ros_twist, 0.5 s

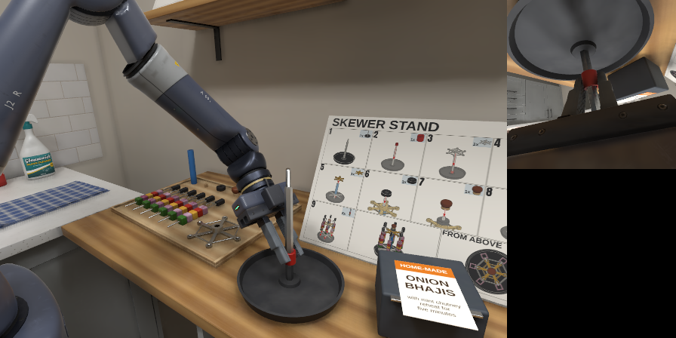R 465 -264 981, -17 -65 -74, 97 -24 0, 20. Base. Camera 103 -505 1272, 72 63 -30, 64 -76 -5

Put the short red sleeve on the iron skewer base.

twist: {linear: {x: 0.000, y: 0.000, z: -0.057}, angular: {x: 0.00, y: 0.00, z: 0.00}}
gripper: {position: 0.010}
cmd_vel: {linear: {x: 0.000, y: 0.000}, angular: {z: 0.000}}
